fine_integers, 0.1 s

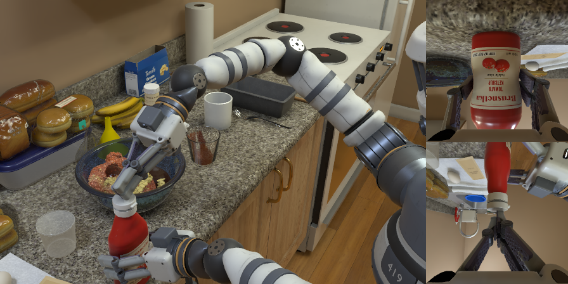R 556 -125 228, 61 62 -49, -71 70 0, 0. L 562 -130 77, 65 -65 -40, 71 71 0, 83. Camera 549 503 685, -20 -83 -52, -97 22 1
55569,-12541,22841,-8149,19518,4776,0,56206,-13031,7669,7714,18595,-5065,8308

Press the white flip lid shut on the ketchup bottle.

55620,-12528,22161,-8235,19660,4734,47,56246,-13018,7781,7675,18594,-5068,9479
